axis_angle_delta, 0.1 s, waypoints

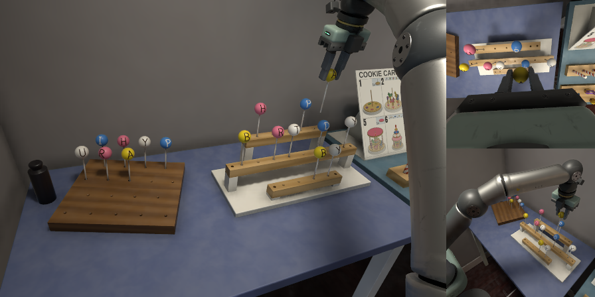R 631 -289 327, 14 2 -99, 1 -100 -2, 33. Base. Camera 45 266 543, 78 -35 -52, -37 -93 6

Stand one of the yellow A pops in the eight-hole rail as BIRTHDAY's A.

position: -1.0 -5.2 -4.6; rotation: 0.09 -0.02 1.00 2.9; gripper: 3.1
base: 0.0 0.0 0.0
